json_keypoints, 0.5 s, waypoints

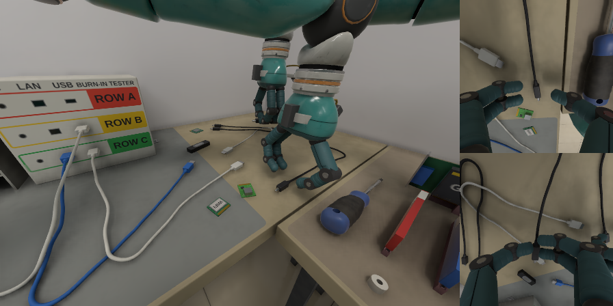R 595 -90 73, -3 6 -100, -97 -26 1, 5, tips 0 -13 129, 12 9 130, -12 10 131. L 423 -107 21, -2 7 -100, -90 -43 -1, 39, tips 0 30 130, 12 -27 131, -12 -27 131. Base. Head 0 29. Camera 194 0 198, 88 0 -48, 0 -100 0
{"right": {"points": [598.1, -97.2, 192.2, 606.8, -86.5, 72.4, 582.8, -93.0, 72.7], "thumb": [0.0, -12.5, 129.4], "index": [11.5, 9.5, 129.8], "middle": [-11.5, 9.6, 131.2]}, "left": {"points": [425.9, -115.6, 141.2, 396.4, -120.1, 21.2, 450.0, -94.6, 21.8], "thumb": [0.0, 29.6, 130.2], "index": [11.5, -26.9, 131.2], "middle": [-11.5, -26.8, 131.0]}, "base": [0.0, 0.0, 0.000], "head": [0.001, 0.499]}

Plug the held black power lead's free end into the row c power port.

{"right": {"points": [598.3, -97.1, 192.2, 604.6, -87.0, 72.3, 585.3, -92.2, 72.5], "thumb": [0.0, -4.1, 124.4], "index": [11.5, 3.6, 126.9], "middle": [-11.5, 1.4, 126.8]}, "left": {"points": [423.9, -116.7, 141.1, 401.3, -117.8, 21.2, 441.2, -98.8, 21.6], "thumb": [0.0, 22.0, 129.3], "index": [11.5, -19.0, 131.0], "middle": [-11.5, -19.4, 130.9]}, "head": [-0.001, 0.499]}
